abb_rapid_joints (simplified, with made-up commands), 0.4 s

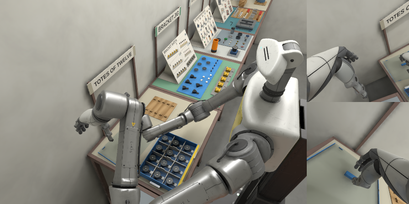R joints 37 2 -47 76 -8 -79 66, 678 33 69, 4 -1 -100, 99 -14 5, 29, tips 15 28 134, 26 73 135, 7 73 135, -11 44 71. L joints 56 66 -21 126 67 -103 57, 602 307 490, 0 0 -100, -100 0 0, 104, tips 9 10 133, 25 -112 135, 6 -113 135, -11 -113 131. Torso joints 831. Base. Camera 185 668 1133, 32 -64 -70, -91 -41 -3
T_ROB_R: MoveAbsJ [36.6,1.5,-47.2,75.7,-7.6,-79.2,65.6], v10, fine, tool0;
T_ROB_R: g_MoveTo 28.6;
T_ROB_R: Set_thumb [14.9,28.2,133.8];
T_ROB_R: Set_index [25.7,73.0,135.1];
T_ROB_R: Set_middle [6.5,73.0,135.2];
T_ROB_R: Set_ring [-10.8,43.5,70.7];
T_ROB_L: MoveAbsJ [55.6,66.2,-21.4,125.8,67.3,-102.6,56.9], v10, fine, tool0;
T_ROB_L: g_MoveTo 103.7;
T_ROB_L: Set_thumb [8.8,9.9,133.1];
T_ROB_L: Set_index [24.9,-112.5,134.8];
T_ROB_L: Set_middle [6.4,-112.6,135.3];
T_ROB_L: Set_ring [-11.4,-113.3,131.3];
Set_torso [831.2];
Set_base [0.0,0.0,0.0];

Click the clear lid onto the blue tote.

T_ROB_R: MoveAbsJ [36.7,1.3,-48.5,72.3,-8.7,-77.1,69.2], v50, fine, tool0;
T_ROB_R: g_MoveTo 30.0;
T_ROB_R: Set_thumb [14.9,27.3,133.8];
T_ROB_R: Set_index [25.7,73.2,134.7];
T_ROB_R: Set_middle [6.8,73.7,135.0];
T_ROB_R: Set_ring [-10.9,43.4,71.8];
T_ROB_L: MoveAbsJ [55.5,66.2,-21.4,125.8,67.3,-102.5,56.9], v10, fine, tool0;
Set_base [0.1,0.2,0.0];
